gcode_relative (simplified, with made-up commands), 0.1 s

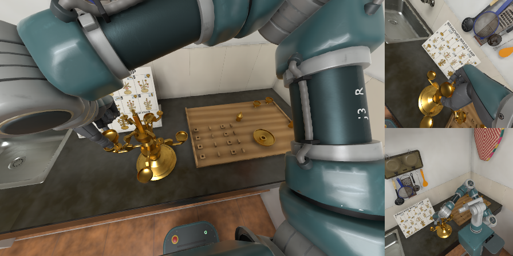R 351 160 289, 3 -3 -100, 94 35 2, 24, tips 14 19 124, 15 72 125, 7 45 62, -10 43 56, -22 42 51. Base. Head -10 50. Camera 129 -15 543, 63 -11 -77, -18 -98 0

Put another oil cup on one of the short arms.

G91 G1 X-0.3 Y0.2 Z-0.4 A0.0 B0.0 C0.0 S8.8
